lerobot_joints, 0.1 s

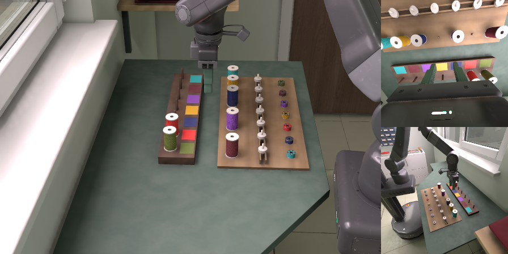R joints 27 44 82 0 53 -34, 496 -298 118, 0 1 -100, -11 99 1, 43. Torso joints 414. Camera 309 893 813, 16 -81 -57, -98 -18 -2
{"j1.pos": 27.3, "j2.pos": 44.2, "j3.pos": 82.4, "j4.pos": 0.4, "j5.pos": 53.4, "j6.pos": -34.0, "grip.pos": 39, "t1.pos": 413.9}

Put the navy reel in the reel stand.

{"j1.pos": 32.8, "j2.pos": 45.0, "j3.pos": 82.3, "j4.pos": 0.1, "j5.pos": 52.7, "j6.pos": -39.2, "grip.pos": 39, "t1.pos": 413.9}
